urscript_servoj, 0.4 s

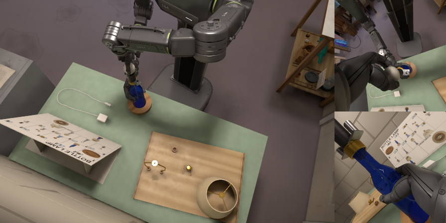R joints -12 11 -21 101 108 -17 -15, 434 -2 133, 24 97 -3, 97 -24 0, 46, tips 13 8 105, 18 66 105, 4 66 105, -11 68 102, -23 72 92. L joints 114 10 -109 93 126 -74 -75, 433 -22 334, 34 25 -90, 77 47 43, 35, tips 13 -15 104, 20 -62 105, 5 -63 105, -8 -35 48, -18 -34 43. Torso joints 784. Base. Camera 789 371 1126, -33 -20 -92, -56 83 2
servoj([-0.2179, 0.1920, -0.3717, 1.7541, 1.8909, -0.2959, -0.2648]) # right
rq_move(111) # right
set_thumb([0.013, 0.008, 0.105]) # right
set_index([0.018, 0.066, 0.105]) # right
set_middle([0.004, 0.066, 0.105]) # right
set_ring([-0.011, 0.068, 0.102]) # right
set_little([-0.023, 0.072, 0.092]) # right
servoj([1.9867, 0.1776, -1.9098, 1.6207, 2.1938, -1.2873, -1.3165]) # left
rq_move(145) # left
set_thumb([0.013, -0.015, 0.104]) # left
set_index([0.020, -0.062, 0.105]) # left
set_middle([0.005, -0.063, 0.105]) # left
set_ring([-0.008, -0.035, 0.048]) # left
set_little([-0.018, -0.034, 0.043]) # left
set_torso([0.784])
set_base([0.000, 0.000, 0.0000])

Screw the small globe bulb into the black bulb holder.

servoj([-0.2180, 0.1891, -0.3691, 1.7504, 1.8932, -0.3002, -0.2693]) # right
rq_move(158) # right
set_thumb([0.011, 0.037, 0.101]) # right
set_index([0.017, 0.050, 0.103]) # right
set_middle([0.004, 0.056, 0.103]) # right
set_ring([-0.010, 0.060, 0.101]) # right
set_little([-0.023, 0.071, 0.092]) # right
servoj([1.9855, 0.1728, -1.9087, 1.6146, 2.1968, -1.3011, -1.3726]) # left
rq_move(191) # left
set_thumb([0.012, -0.033, 0.100]) # left
set_index([0.019, -0.053, 0.103]) # left
set_middle([0.005, -0.053, 0.102]) # left
set_ring([-0.008, -0.035, 0.047]) # left
set_base([0.000, 0.000, -0.0001])
